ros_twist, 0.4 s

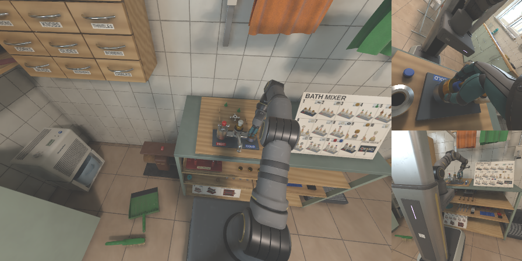R 485 -79 851, 0 0 -100, -85 52 0, 34, tips 13 14 105, 18 60 105, 3 61 105. Base. Camera 16 165 1406, 63 6 -77, 9 -100 0

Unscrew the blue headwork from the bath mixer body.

twist: {linear: {x: 0.000, y: -0.002, z: 0.002}, angular: {x: 0.01, y: 0.01, z: 0.32}}
gripper: {position: 0.018}
thumb: {thumb_x: 0.000, thumb_y: 0.000, thumb_z: 0.000}
index: {index_x: 0.000, index_y: 0.000, index_z: 0.000}
middle: {middle_x: 0.000, middle_y: 0.000, middle_z: 0.000}
cmd_vel: {linear: {x: 0.000, y: 0.000}, angular: {z: 0.000}}
